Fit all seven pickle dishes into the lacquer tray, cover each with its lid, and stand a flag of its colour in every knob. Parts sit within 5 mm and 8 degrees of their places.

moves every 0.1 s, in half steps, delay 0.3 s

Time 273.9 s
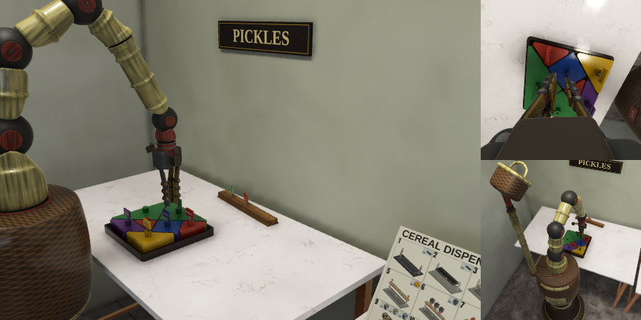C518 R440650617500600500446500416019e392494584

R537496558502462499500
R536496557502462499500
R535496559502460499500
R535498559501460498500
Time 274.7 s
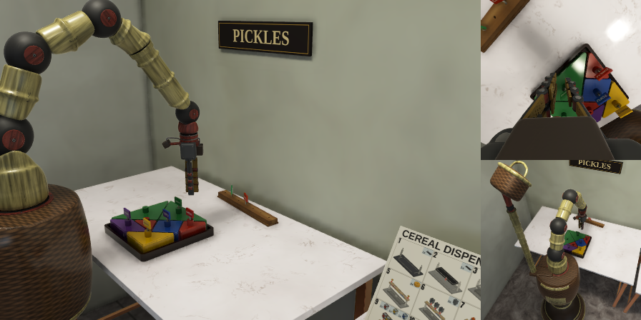C518 R456651642500600500501500400019e401503597

R534498557502462499500
R536496557502460499500
R536496557501460498500
R537496558501460498500
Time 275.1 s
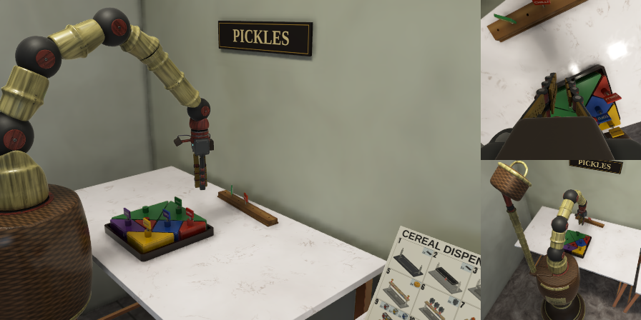C518 R464651654500600500530500405019e405509604

R535496559502460499500
R535496559502460499500
R534498557501462498500
R534498557501462498500
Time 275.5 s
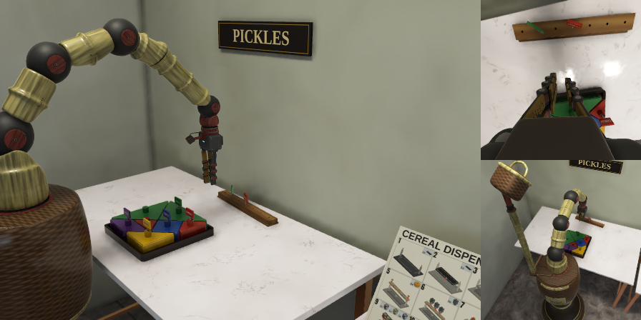C518 R473650667500600500556500417019e410517610

R534496555500460500500
R533496551500460500500
R530498548501460498500
R526498543501460498500
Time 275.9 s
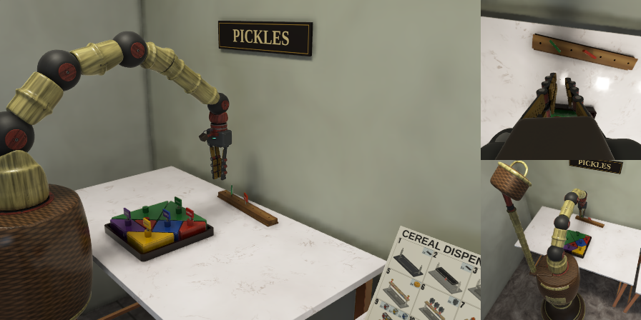C518 R481650679500600500578500437019e414526616

R520500534502460499500
R516506527502462499500
R512522520501462498500
R508534514501462498500
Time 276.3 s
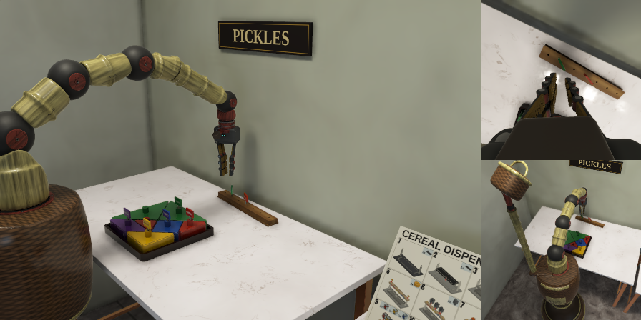C518 R487651689500600499593500463019e417537622

R504540507500466500500
R501534504502474499500
R498522501502486499500
R498508499
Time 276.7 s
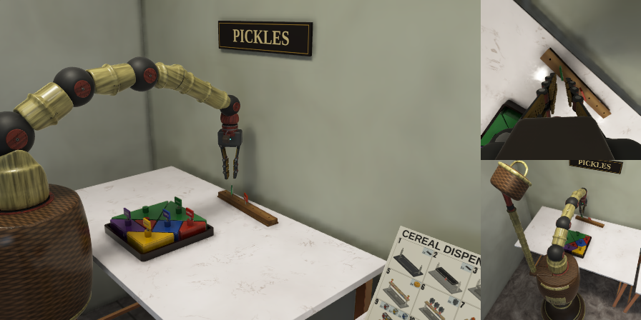C518 R490657694500600500599500490019e420546625

R498500499
hold
hold
hold
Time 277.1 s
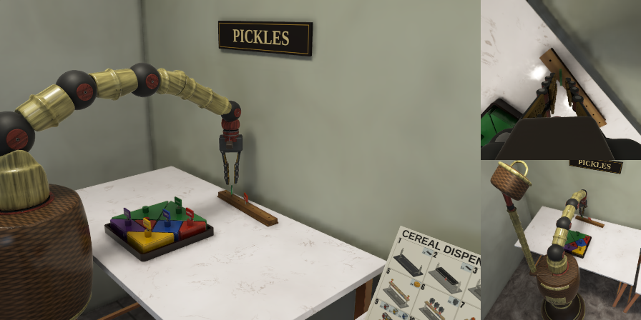C518 R490661694500600500600500499019e421551626

hold
hold
R497494497
R497494495
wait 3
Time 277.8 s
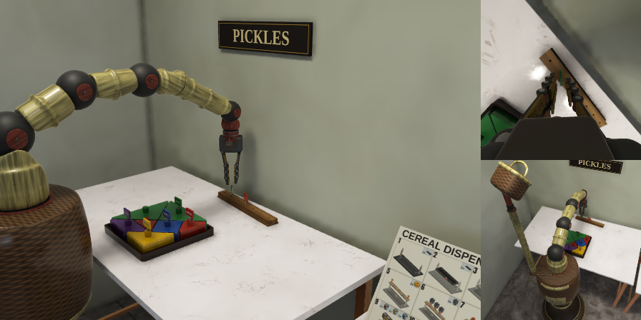C518 R490661694500600500600500499019e421551626

R498506499499498498500
R498516499
R495526497
R498528499500500500494
R498524499
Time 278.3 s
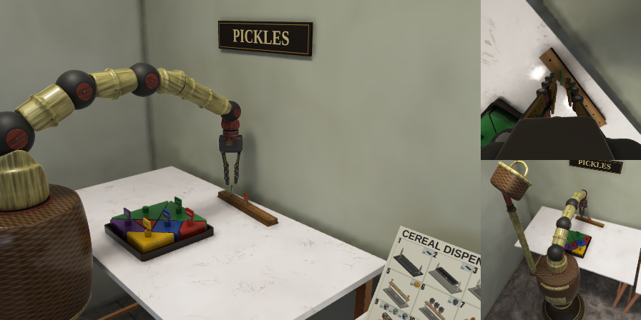C518 R490662694500600500600500499019e420551626

R498516499
R498508499
R497506497
R497504497
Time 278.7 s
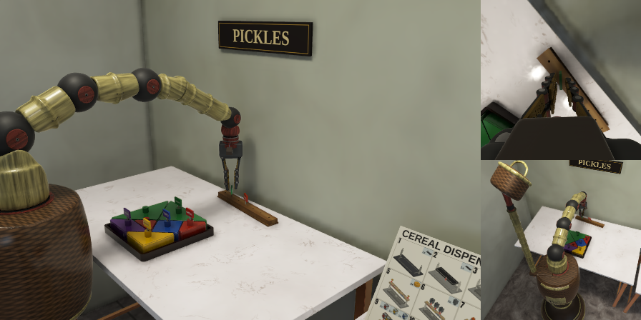C518 R490669694500600499600500500019e421556627

hold
hold
R497496497500500500487
hold
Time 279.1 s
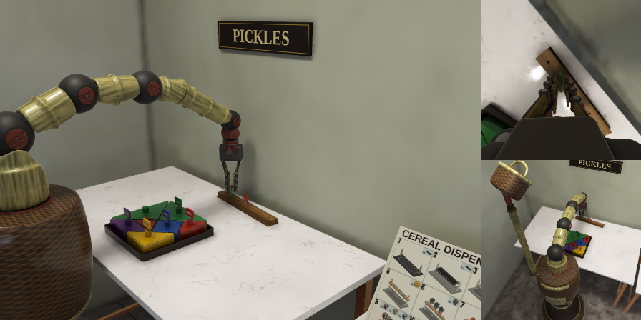C518 R490670694500600500600500499013e421557627

hold
hold
hold
hold
hold
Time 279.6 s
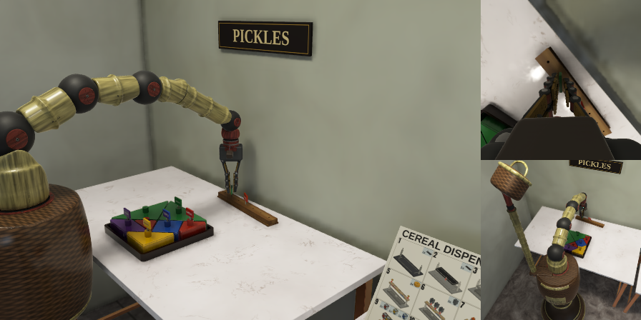C518 R490671694500600500600500499006e421557627

hold
hold
hold
R496490499
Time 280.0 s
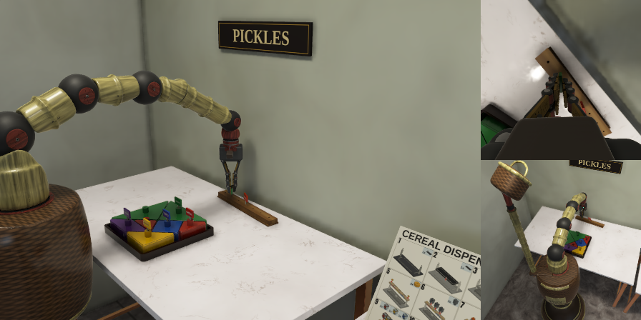C518 R490671694500600500600500499005e421557627

R496478499
R495454497
R493432496
R480416487500496500500
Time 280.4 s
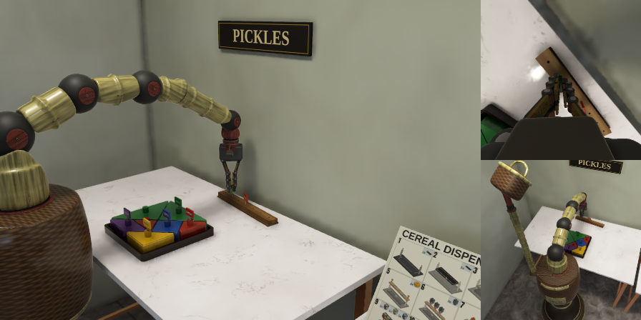C518 R490670694500600500600500499005e421557627

R462416475500490500500
R441426458500484500500
R421444447500480500500
R409468440499478502500
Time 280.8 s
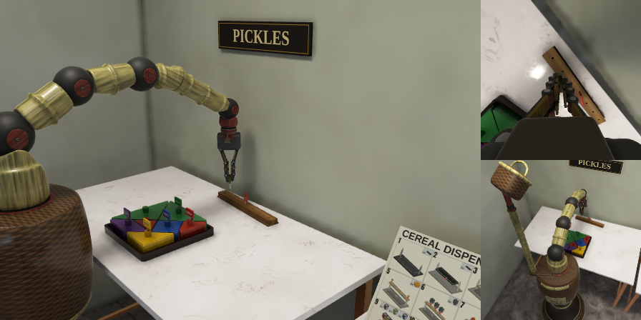C518 R488656693501600500600499501005e419546625

R406484436499478502500
R406494434499478502500
R406498434498476501500
R406498434498476501500
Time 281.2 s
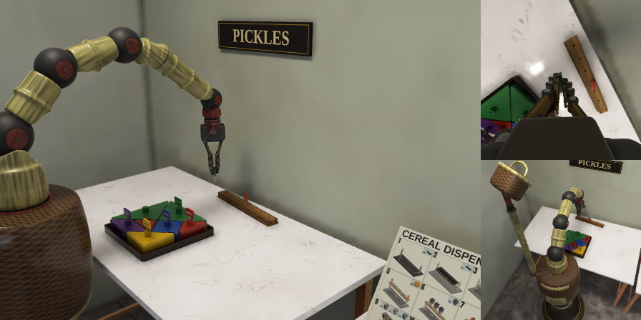C518 R471647681501600501599499516005e410523618

R404496435498478501500
R406496434499478502500
R406496434499476502500
R408498434499476502500
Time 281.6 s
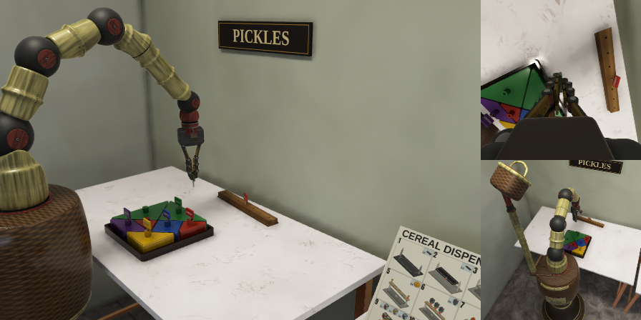C518 R451647668501600501595499532005e399509611

R408498436498478501500
R411498439498478501500
R418496443501478502500
R433498452501480502500
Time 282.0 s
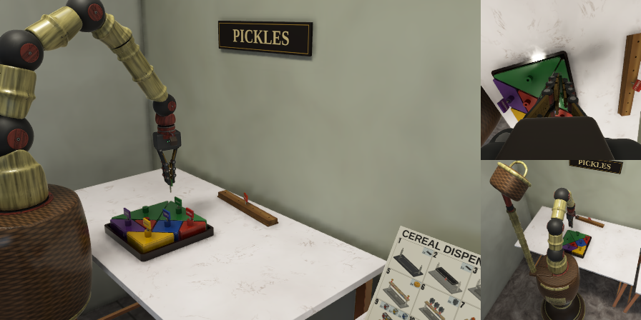C518 R432647655501600501588499548005e388499603

R448500462499484502500
R466508474498488501500
R481514484500492500500
R492514492
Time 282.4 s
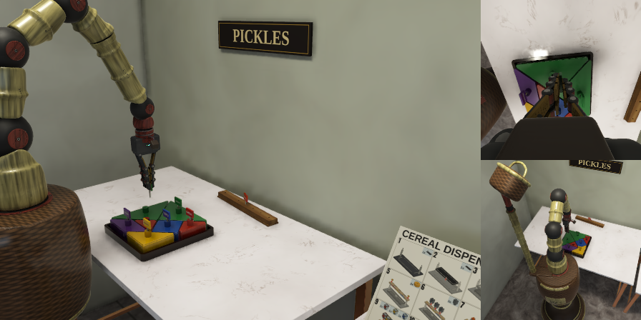C518 R415647644501600501580499560005e379492596

R497510495
R499504496
hold
hold
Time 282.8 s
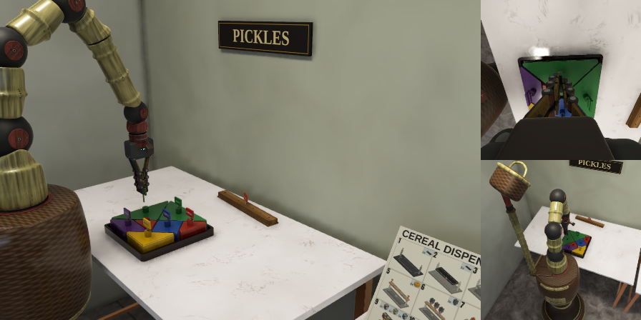C518 R411650641500600500577499564005e378493596

hold
hold
R502498499
R504498499
hold
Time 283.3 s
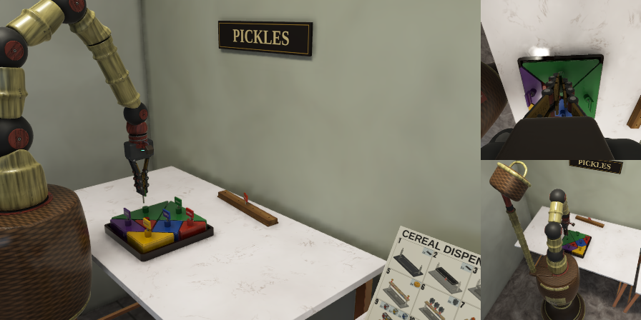C518 R411651641500600501577499564005e378493596

hold
hold
R501498496
R502502493
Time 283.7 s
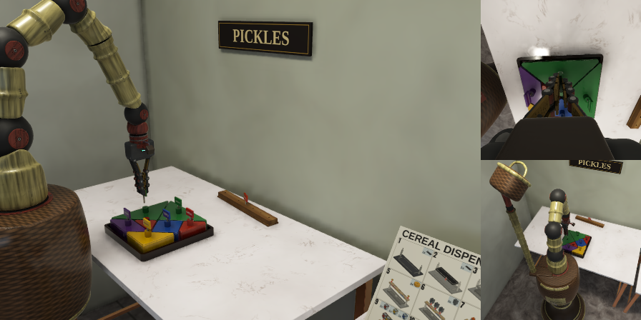C518 R412651641500600501577499564005e378493597

R504504491
R506506490
R504506491
R501508496
R499508498
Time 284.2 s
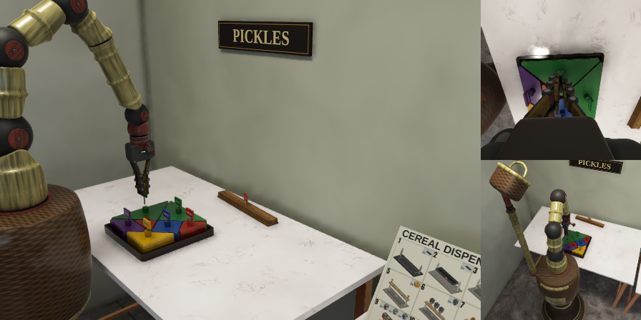C518 R413652640500600501577499564005e379494597

R499508498
R499508498
R501508498
R501510496
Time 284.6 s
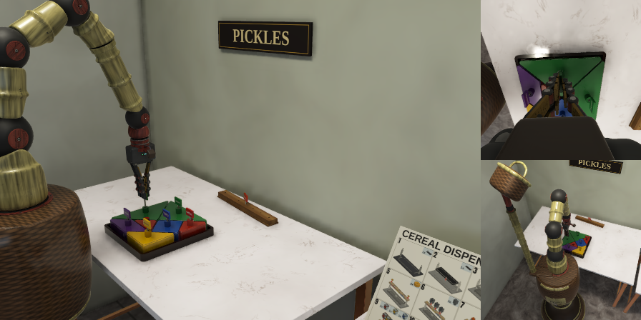C518 R413654640500600501577499564005e380495598

R499510496
R499510496
R499508498
R499506498
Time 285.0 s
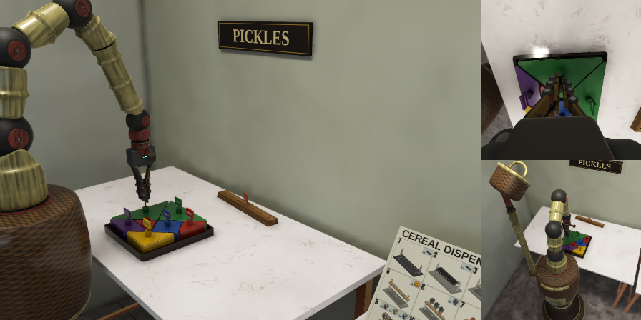C518 R413657640500600501577499564005e381496599

R499504498
R499500498500500500513
hold
hold
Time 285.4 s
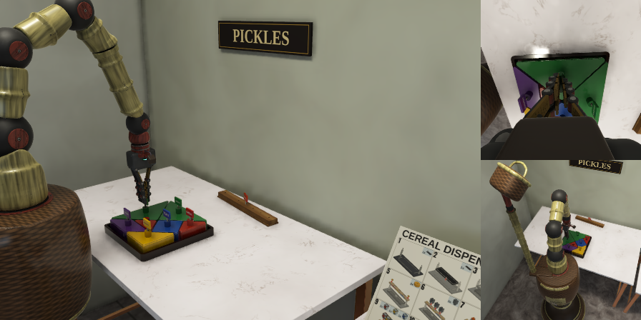C518 R413659640500600501577499564005e382498600

hold
hold
hold
hold
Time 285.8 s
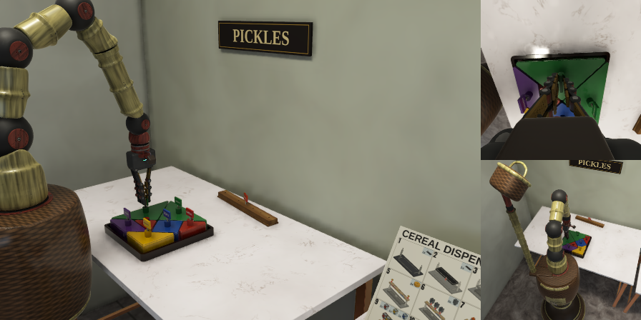C518 R413659640500600500577500564019e382498600

hold
R501488498
R501478498
R499464498
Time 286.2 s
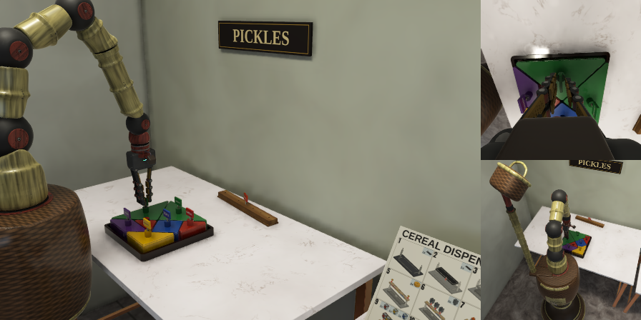C518 R413659640500600500577499564019e382498600

R499458496
R501464498
R506480500
R525492508
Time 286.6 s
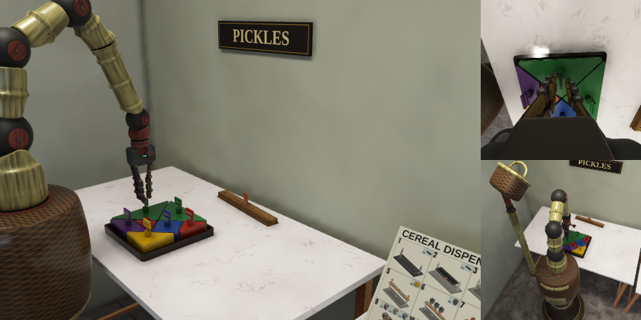C518 R413654640500600501577499564019e380496598

R548496516500504500500
R575498525500508500500
R594498533500512500500
R605498536500514500500
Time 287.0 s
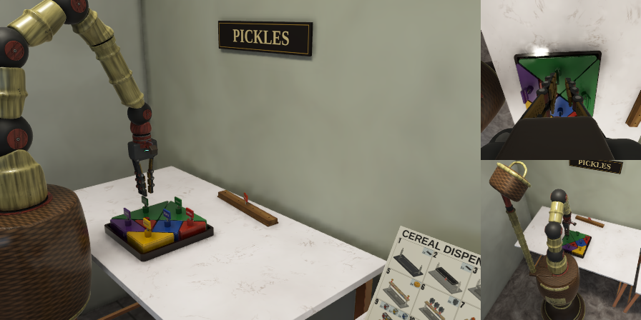C518 R416650641500600501577499564019e380493596

R606498538500514500500
R606498538500516500500
R606498538501516498500
R606498538501516498500
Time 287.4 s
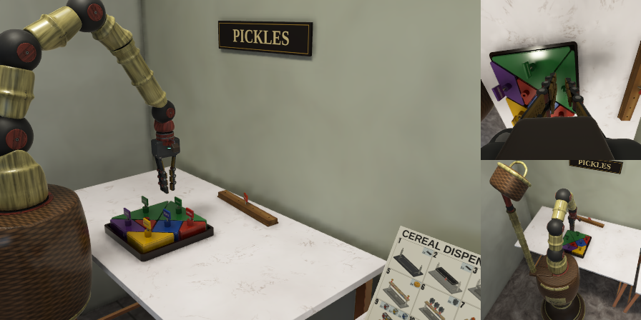C518 R436651648499600500582501557019e390499600

R606496538501516498500
R604496538499516498500
R603498536499516498500
R604498538501516498500
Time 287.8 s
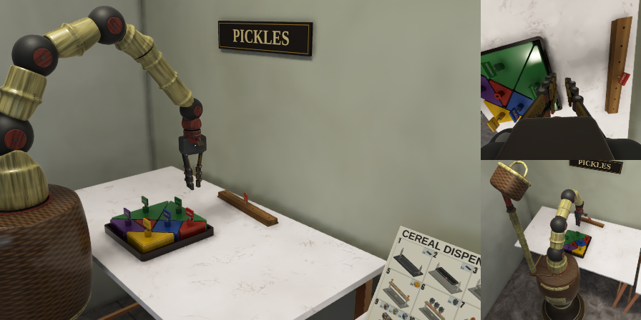C518 R459651657499600500588501547019e402508605

R604498538501516498500
R599502535501514498500
R590510534501512498500
R574524528501510498500
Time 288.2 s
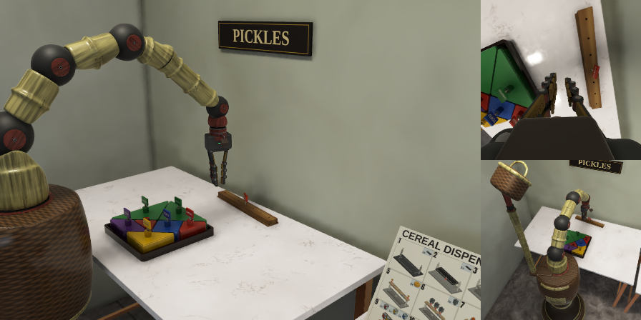C518 R482651665499600499593501536019e414520609

R556534522501508498500
R535538513
R519534509501502498500
R505522503
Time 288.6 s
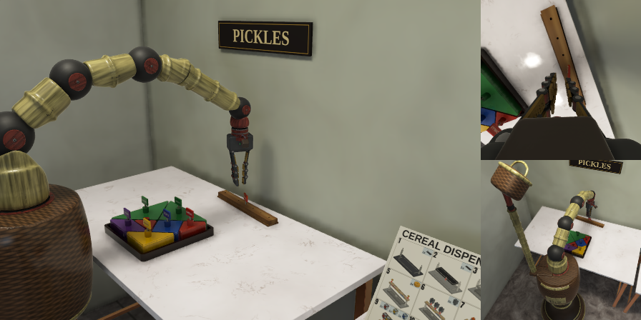C518 R502656672499600499596501528019e426542614

R498510501
hold
hold
hold
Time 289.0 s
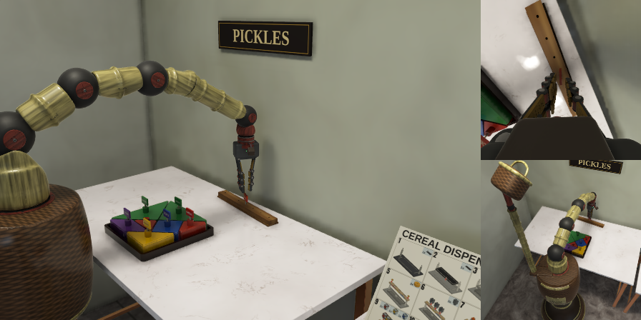C518 R505662673499600500596501527019e428548615

hold
R496496499
R494496500
hold
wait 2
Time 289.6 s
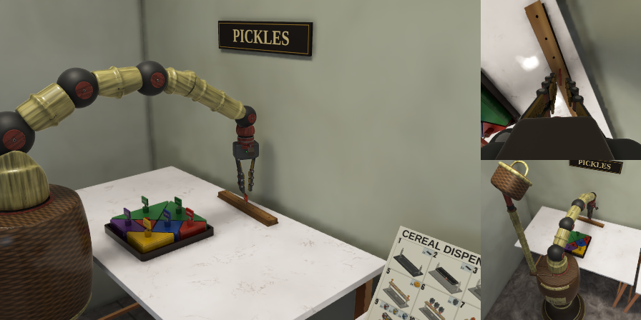C518 R504662673500600500596500527019e428548615

R494506500
R492516502
R494524502
R496524501500500500494
R496520499
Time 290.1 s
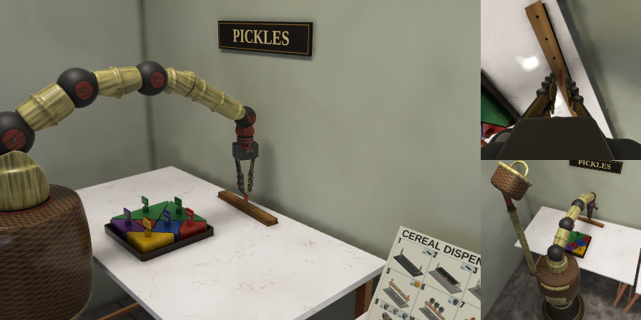C518 R504664674500600500596500527019e428549616

R498514499
R497508497
R495508497
hold
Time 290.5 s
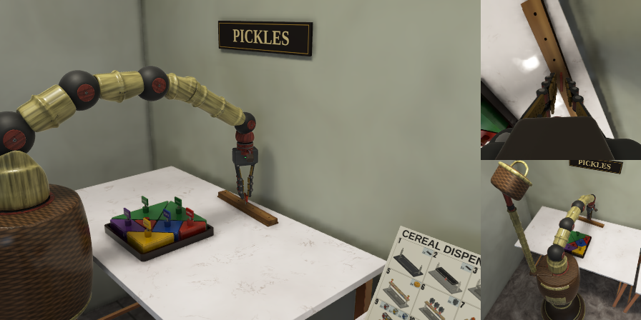C518 R504669674500600500596501527017e429553617

hold
hold
R498496499500500500487
hold
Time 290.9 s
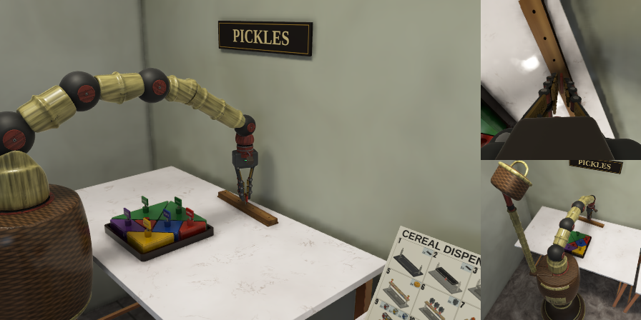C518 R504671674500600500596500527013e429554617

hold
R496494499
hold
hold
hold
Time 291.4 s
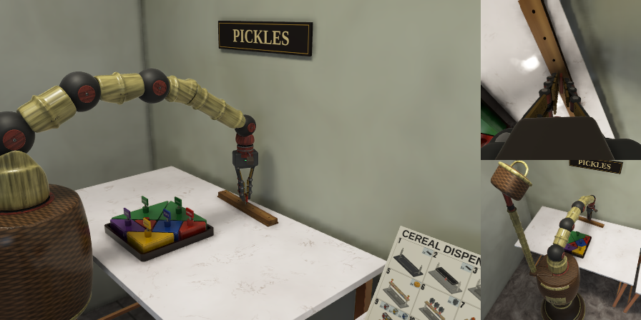C518 R504671674499600500596501527009e429554617

hold
hold
hold
R497490497
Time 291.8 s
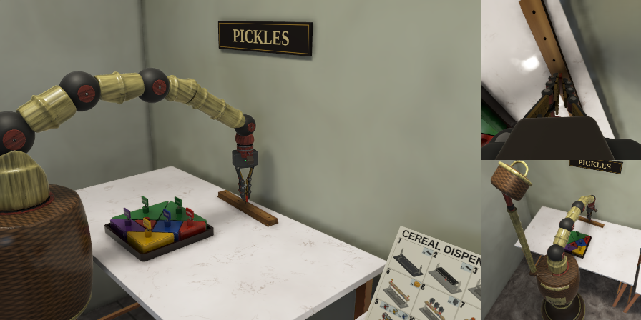C518 R504670674499600500596501527005e429554617

R497480497
R495456497
R491434496
R478414489
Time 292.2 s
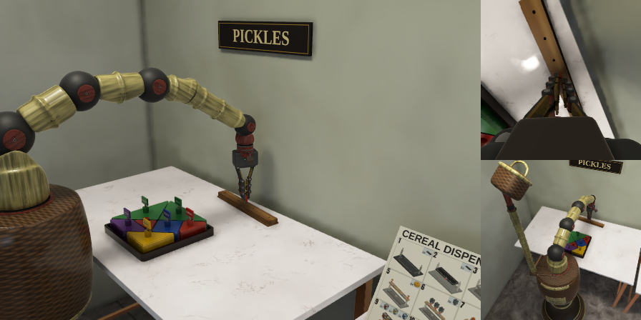C518 R504670674500600500596501527005e429553617

R463410477500498500500
R443416464500494500500
R427428453500492500500
R415446446499490502500
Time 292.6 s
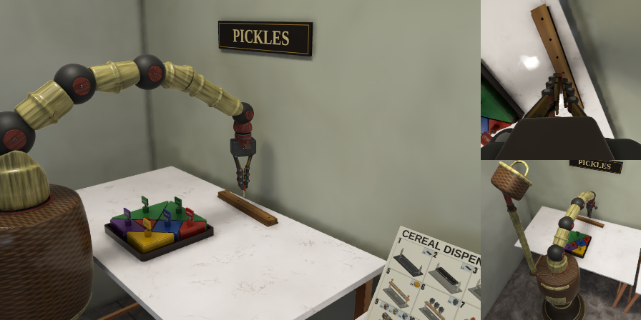C518 R501656672500600500596500527005e426543615

R410462443499488502500
R405480441499486502500
R403490439499484502500
R402496437499484502500
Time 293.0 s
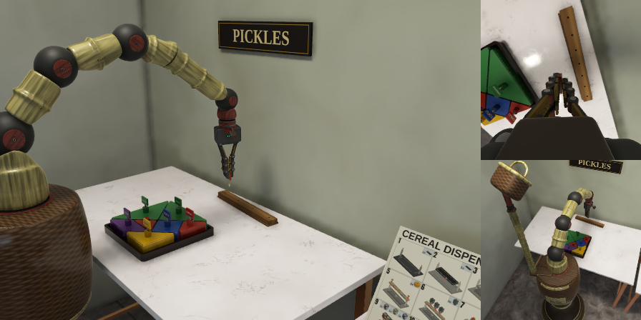C518 R483643661500600501594499534005e413516606

R405496439498486501500
R405496439498486501500
R403496439498484501500
R402496437499484502500
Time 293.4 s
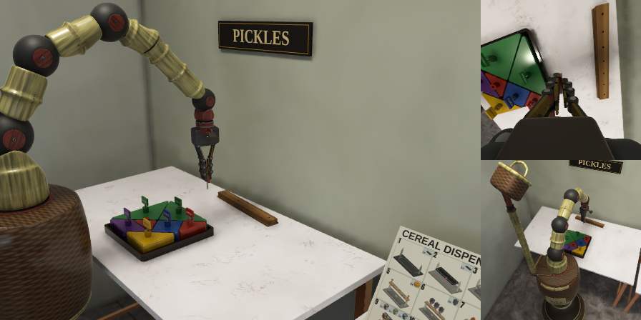C518 R466642650500600501590499543005e405506600

R404496437499486502500
R405498439501486502500
R407498440501486502500
R412498441498488501500
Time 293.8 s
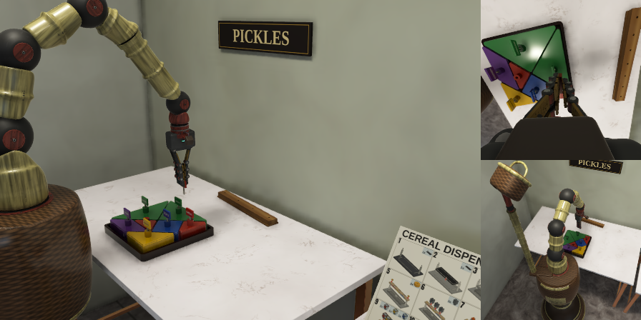C518 R443642636500600501584500554005e390494591

R419500447498490501500
R432512456499492502500
R447524465499494502500
R465532476501496502500
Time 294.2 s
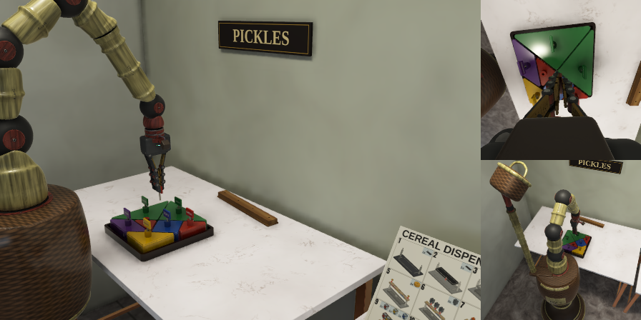C518 R426642625500600501580499560005e382489585

R479530485
R490522492500498500500
R497510497
hold
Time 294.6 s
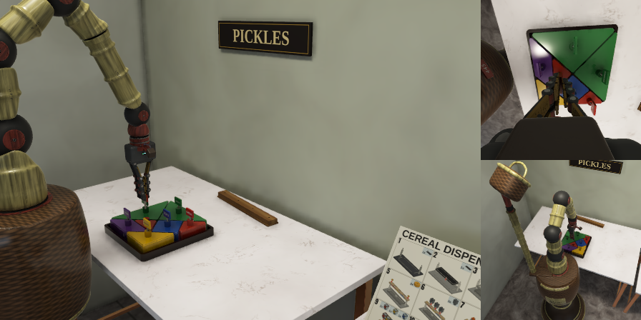C518 R416648619499600500577500564005e378488583

hold
hold
R499498498
hold
